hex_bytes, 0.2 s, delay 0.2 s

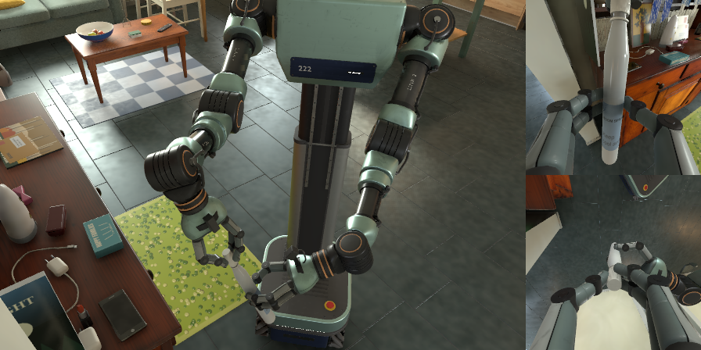R -65 685 542, 38 92 -7, 73 -25 64, 5, tips 0 -13 145, 12 8 146, -12 10 146. L -15 796 536, -92 37 -16, -13 9 99, 21, tips 0 19 145, 12 -18 146, -12 -18 146. Camera 1889, 1 65 76, 100 -1 0

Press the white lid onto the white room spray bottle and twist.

7FF80680380E817BB5FFF800800800800800800800800800800800800800800800F45800800800800800800800800800
